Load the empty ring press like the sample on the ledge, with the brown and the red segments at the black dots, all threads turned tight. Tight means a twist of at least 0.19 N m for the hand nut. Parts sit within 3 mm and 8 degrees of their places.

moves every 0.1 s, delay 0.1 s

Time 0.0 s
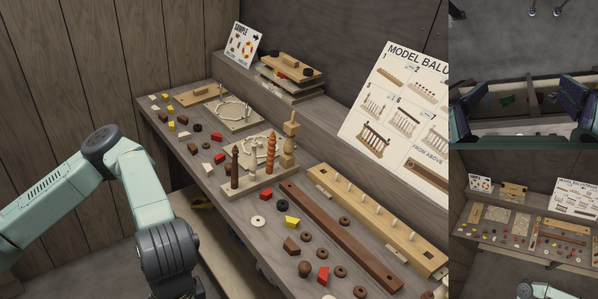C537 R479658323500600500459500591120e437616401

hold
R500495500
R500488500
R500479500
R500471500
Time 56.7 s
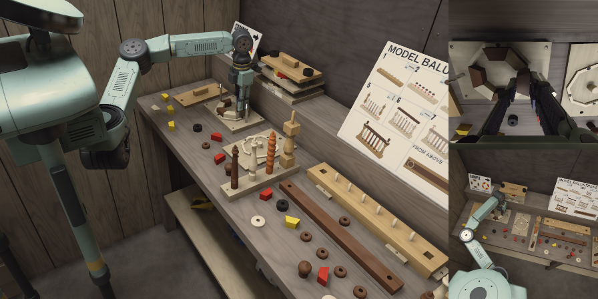C537 R516670545500600499551499414023e427615527

R499511500
R499513501
R499512501
R500509501
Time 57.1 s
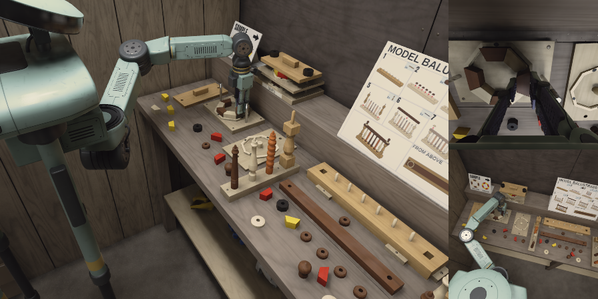C537 R515674545500600500551500414023e426617528

R500507501
R499506501
R499505500
R500504500
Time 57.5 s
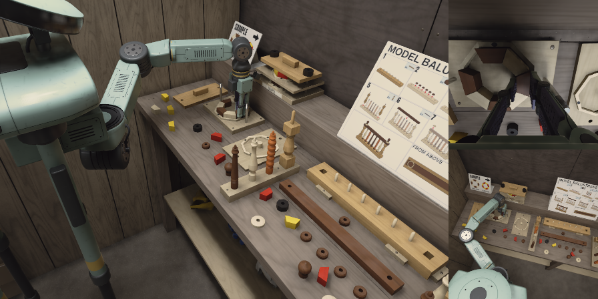C537 R515677545500600500551500414023e426618528

hold
hold
R500500500
hold
R500500500500500500510
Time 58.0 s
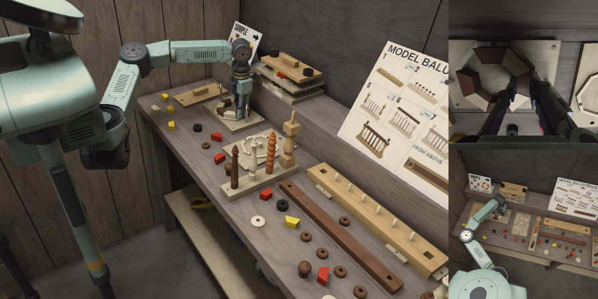C537 R515678545500600500551500414023e426619528

R500500500500500500509
hold
hold
R500499500
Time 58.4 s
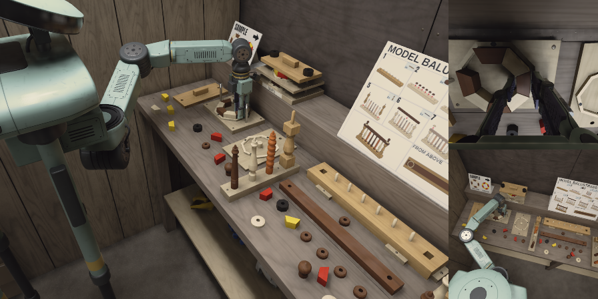C537 R515678545500600500551500414032e426619529

R500492500
R497484501500498500500
R488481503500493500500
R477483505500486500500
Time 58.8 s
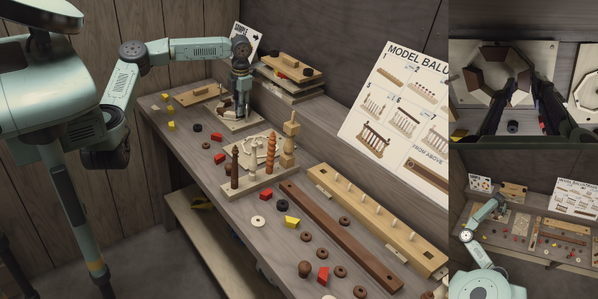C537 R514674546500600500553500415032e426617528

R464489508500479500500
R453495510500473500500e457502500
R446499512499469500500e451507499
R442502513499466500506
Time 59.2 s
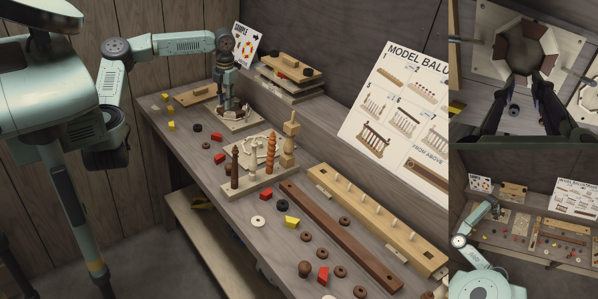C537 R498670549501600501577500436032e412614527

R440503512499465501500
R441504511499465501500e451503487
R440504512500465500500e451511487
R441504512500466500500
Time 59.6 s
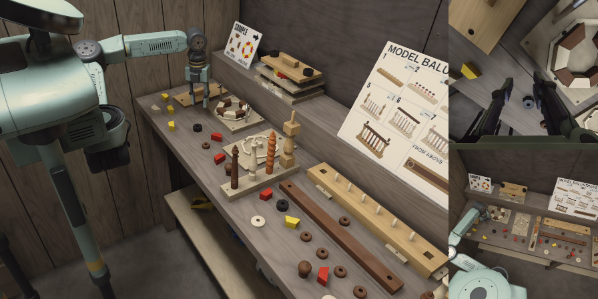C537 R472671554501600501599500484038e390614523

R442503512499466501500
R443504512499466501500
R445504511500468500500
R451503510500472500500
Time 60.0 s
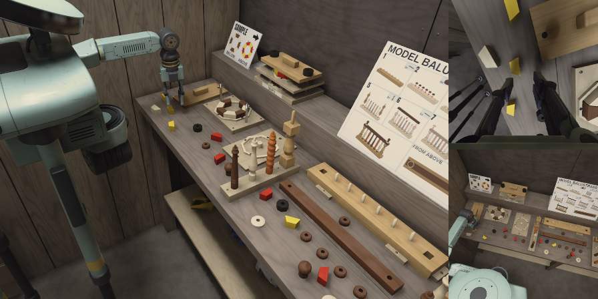C537 R447673559501600501594499534038e371615514

R460502508499477501500
R469502506499482501500
R479502504500488500500
R488501503500493500500
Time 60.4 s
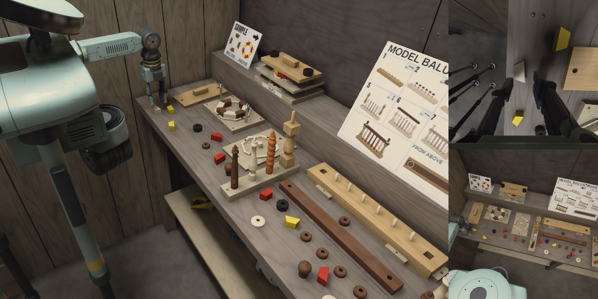C537 R433674562500600500580500560038e362614506

R494500502500497501500
hold
R500500500
hold
R501501500
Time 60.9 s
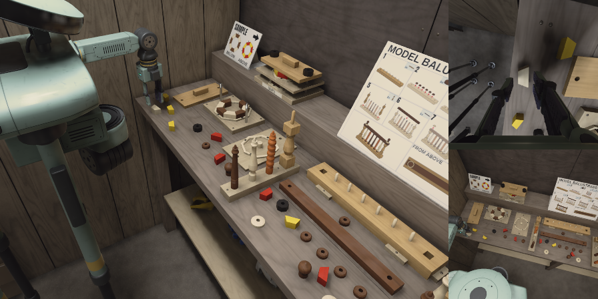C537 R429674563500600500576500565038e360614504

R501507499
R501514499500501500500
R500517500
R500516500
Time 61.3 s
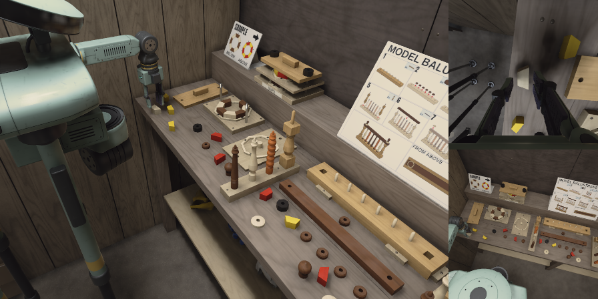C537 R429678563500600500577500564038e360615505

R500512500
R500508500500500500462
R500505500
R500503500
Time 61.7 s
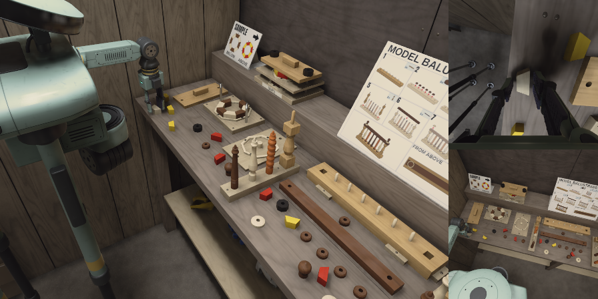C537 R429682563500600500577500564038e360617506

hold
hold
hold
hold
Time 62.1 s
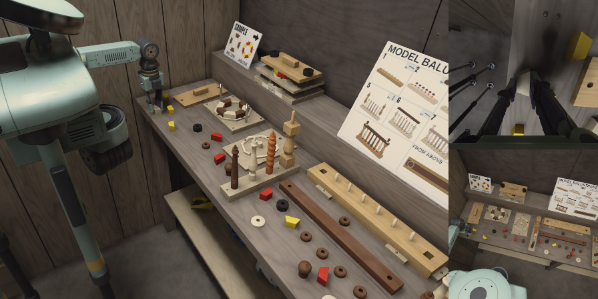C537 R429683563500600500577500564023e359618506

hold
R500492500
R502484500
R509478500500498500500
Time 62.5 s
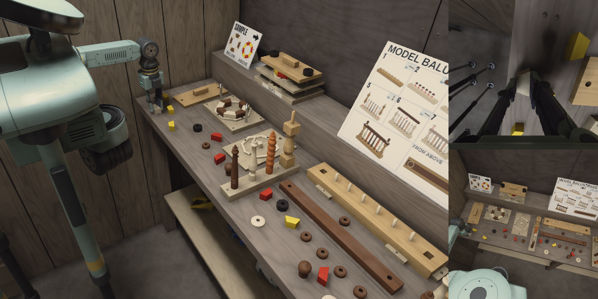C537 R430681563500600500577500564023e359617505

R520477500500496500500e513494509
R535479500500493500500e521504519
R547484500500491500500e530504525
R554491500500489500500
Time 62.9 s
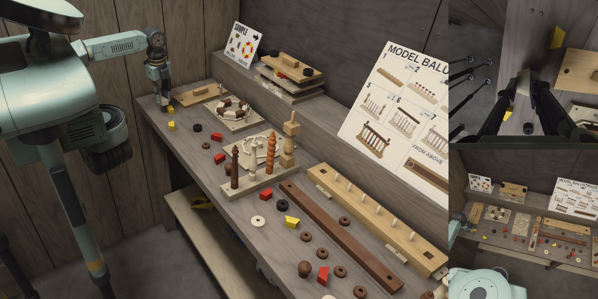C537 R440672563500600500572500570023e365615509

R557493501500488500500
R557496500500488500500
R557497500501489500500
R556498501501489499500
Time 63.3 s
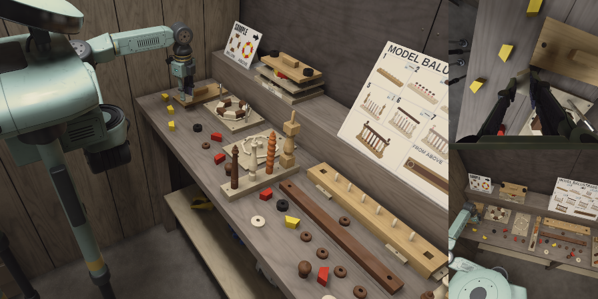C537 R464669563499600500559501581023e383613519

R556498501501489499500
R556498501500488499500
R556498502500488499500
R554499505501488500500
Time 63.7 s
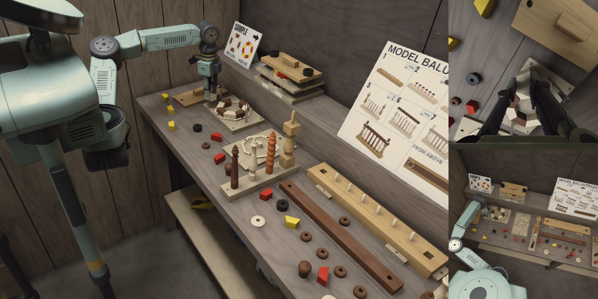C537 R485669563500600500546500589023e404612525

R550500508501489500500
R539502510501491499500
R530503511501492499500
R519503509501494499500
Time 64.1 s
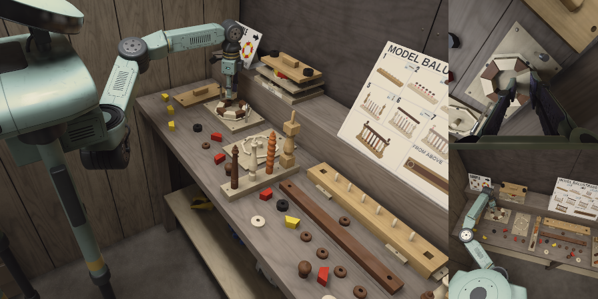C537 R508669567500600500530500595023e426614527

R512502506
R505501503
hold
hold
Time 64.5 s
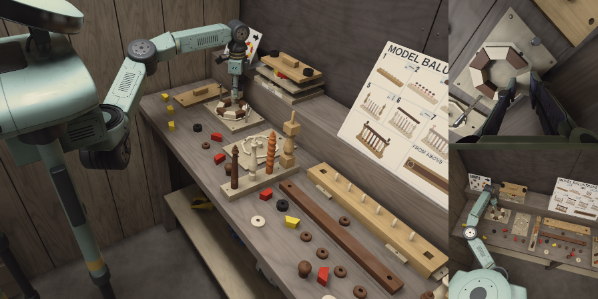C537 R512669569500600500526500597023e433616527

R499500501500499500500
hold
R500500500
hold
R500504500
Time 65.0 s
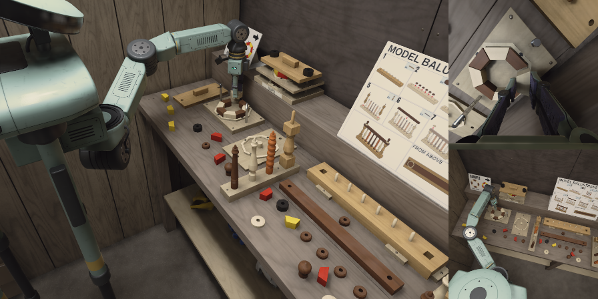C537 R512669569500600500525500597023e432616527

R500508501
R500512501
R500513500
R500512499
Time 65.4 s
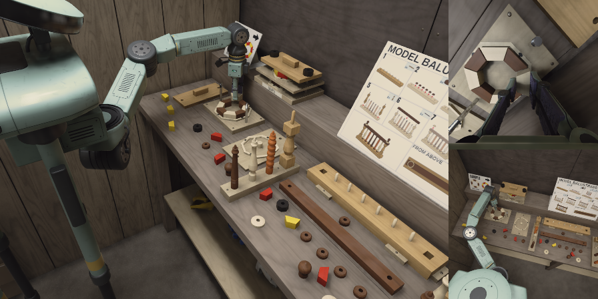C537 R512672569500600500525500597023e432617527

R500510498
R500508498
R500506499
R500504500
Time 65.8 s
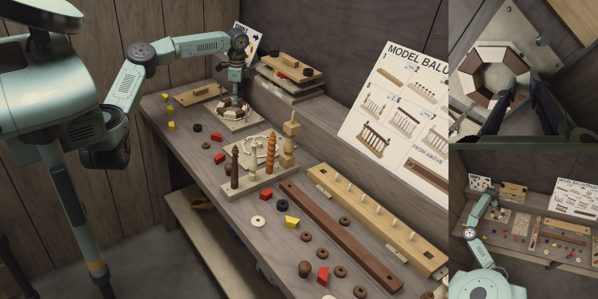C537 R512677569500600500525500597023e431619528

R500504500
hold
hold
hold
R500501501500500501510
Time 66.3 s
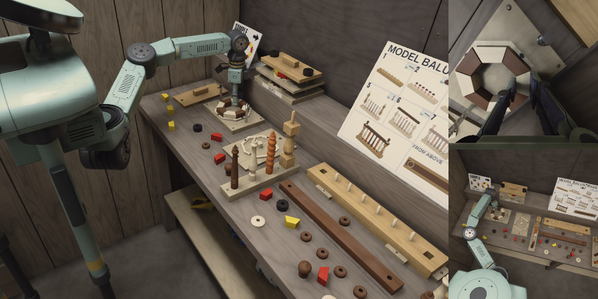C537 R512678568500600500525500597023e431619528

R500501501500500501509
hold
hold
R500495499
